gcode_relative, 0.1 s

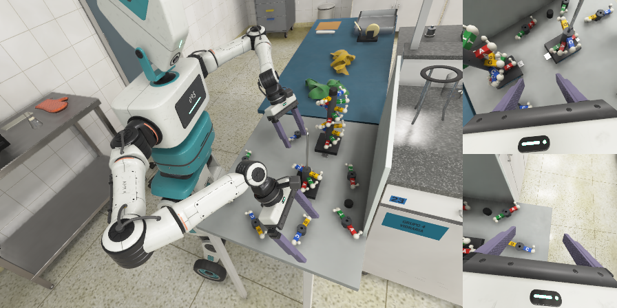R 552 -292 112, 52 -9 -85, -17 -99 0, 128. L 471 121 100, 39 -25 -89, -54 -84 0, 86. Base. Camera 575 -639 780, -34 65 -68, 94 29 -20

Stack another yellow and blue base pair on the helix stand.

T2 G91 G1 X-2.4 Y20.9 Z-7.4 A0.3 B0.3 C-0.9 S125.6
